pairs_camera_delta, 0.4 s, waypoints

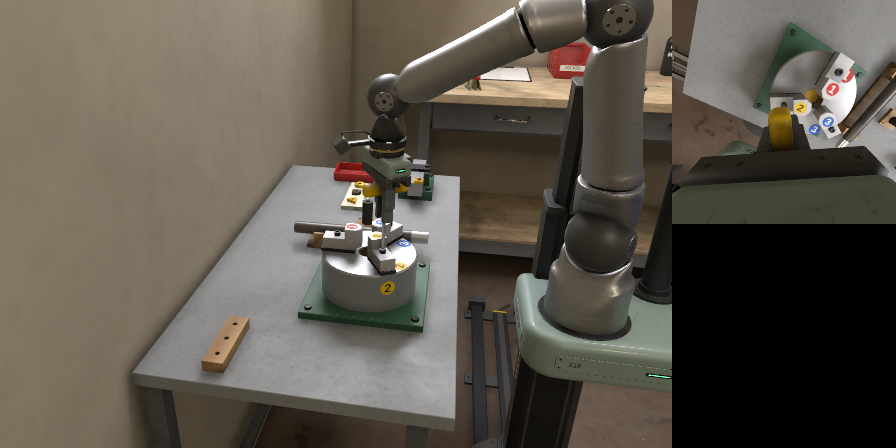R 91 -19 1092, 0 90 44, -36 -41 84, 17. Base. Camera 677, 0 -90 -44

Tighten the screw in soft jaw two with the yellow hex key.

position x=+0 y=-15 z=-7 rotation rx=-0.1 ry=-31.7 rz=-15.3 grip=-17 | base forward=+0 left=+0 turn_left=+0.0
